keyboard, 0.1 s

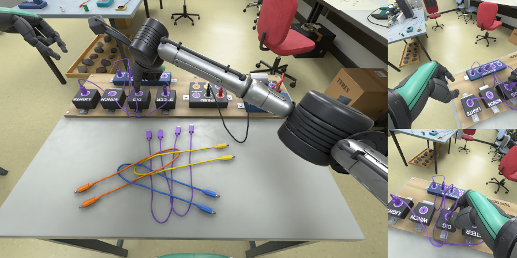R -170 321 438, -44 90 0, 11 5 99, 2, tips 11 34 125, 16 57 126, 7 45 63, -10 43 56, -22 42 51. L -382 238 483, 45 89 -2, -1 -2 -100, 13, tips 15 -27 124, 15 -66 125, 6 -43 74, -10 -40 66, -21 -39 59. Base. Head 0 40. Camera 399, 0 77 64, 100 0 0

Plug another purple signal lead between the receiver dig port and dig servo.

R> a1 r2 l4 x2 index 0 -1 1 L> x1
